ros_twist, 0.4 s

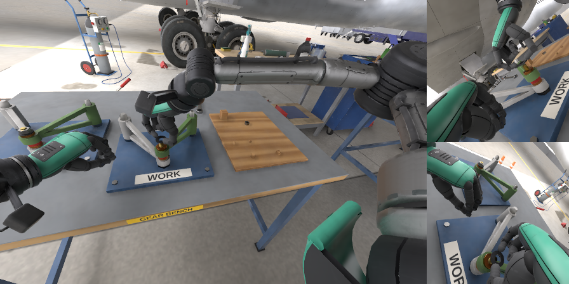R 504 -120 91, 0 0 -100, 90 44 0, 13, tips 17 27 107, 18 65 108, 6 44 65, -10 42 58, -22 41 53. L 532 10 56, 36 -47 -80, -48 65 -59, 0, tips 15 -41 123, 21 -51 125, 4 -50 125, -12 -51 122, -27 -53 110. Base. Head -31 30. Camera 169 -47 373, 63 -45 -64, -51 -86 11

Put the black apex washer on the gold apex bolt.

right_twist: {linear: {x: 0.002, y: -0.002, z: -0.002}, angular: {x: 0.00, y: 0.00, z: 0.00}}
right_gripper: {position: 0.000}
right_thumb: {thumb_x: 0.000, thumb_y: 0.000, thumb_z: 0.000}
right_index: {index_x: 0.000, index_y: 0.000, index_z: 0.000}
right_middle: {middle_x: 0.000, middle_y: 0.000, middle_z: 0.000}
right_ring: {ring_x: 0.000, ring_y: 0.000, ring_z: 0.000}
right_little: {little_x: 0.000, little_y: 0.000, little_z: 0.000}
left_twist: {linear: {x: 0.000, y: 0.000, z: 0.000}, angular: {x: 0.00, y: 0.00, z: 0.00}}
left_gripper: {position: 0.000}
left_thumb: {thumb_x: 0.000, thumb_y: 0.000, thumb_z: 0.000}
left_index: {index_x: 0.000, index_y: 0.000, index_z: 0.000}
left_middle: {middle_x: 0.000, middle_y: 0.000, middle_z: 0.000}
left_ring: {ring_x: 0.000, ring_y: 0.000, ring_z: 0.000}
left_little: {little_x: 0.000, little_y: 0.000, little_z: 0.000}
cmd_vel: {linear: {x: 0.000, y: 0.000}, angular: {z: 0.000}}
head: {pan: 0.00, tilt: 0.00}
